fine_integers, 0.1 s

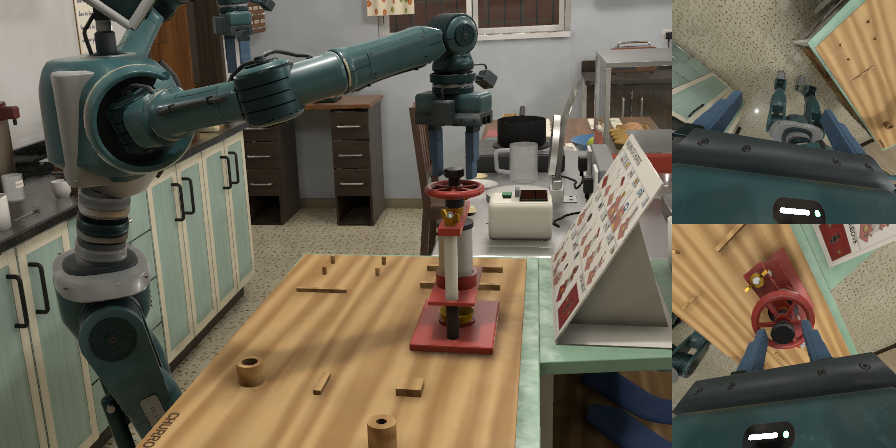R 491 -485 1163, 0 0 -100, 57 -82 0, 47. L 316 157 1295, 0 0 -100, 0 -100 0, 110. Base. Camera -119 -1615 1442, 33 91 -27, 93 -35 -6
49093,-48485,116325,29951,9351,-25,4718,31591,15679,129471,31395,29,6,11000,0,0,0

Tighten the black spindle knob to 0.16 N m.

49101,-48407,116346,29967,9272,-36,4723,31599,15692,129440,31393,30,6,11000,-1,2,2
